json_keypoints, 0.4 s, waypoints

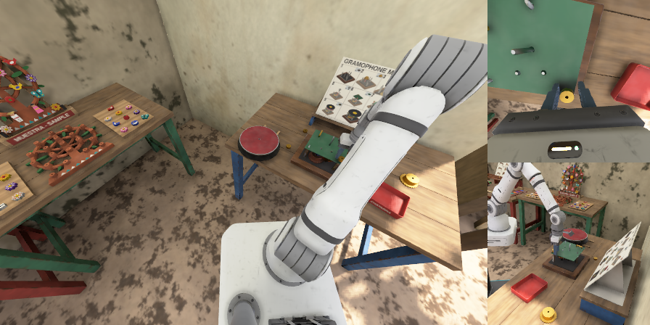R 451 -338 127, 0 0 -100, -38 -93 0, 36. Base. Camera -2 147 740, 58 -2 -81, -4 -100 0
{"arm": {"points": [450.6, -338.4, 246.9, 461.5, -312.1, 127.0, 440.4, -363.7, 126.7]}, "base": [0.0, 0.0, 0.000]}

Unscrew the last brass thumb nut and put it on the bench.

{"arm": {"points": [440.8, -328.6, 248.7, 444.1, -319.1, 128.7, 436.8, -337.7, 128.7]}, "base": [0.3, 0.0, 0.000]}
